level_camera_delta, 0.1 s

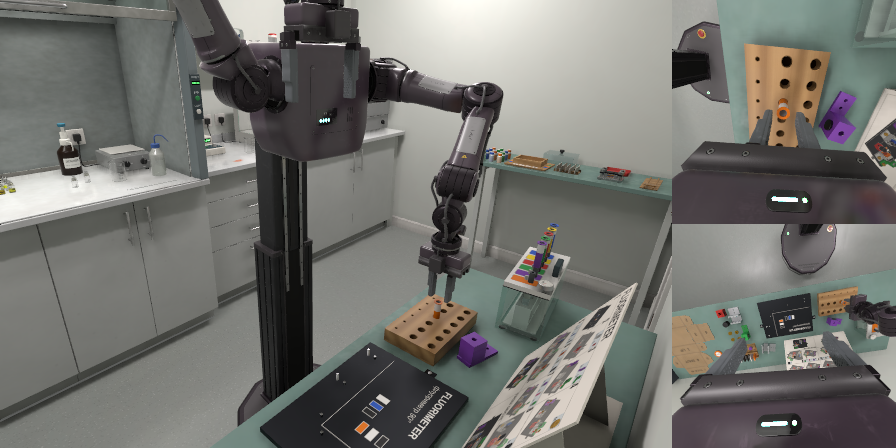R -21 53 678, 0 100 0, 74 0 68, 110. L 264 537 862, 1 100 0, 74 -1 -67, 33. Base. Camera 639, 1 38 92, 100 -2 0

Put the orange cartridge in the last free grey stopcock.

L500516501500500500500 B500500500
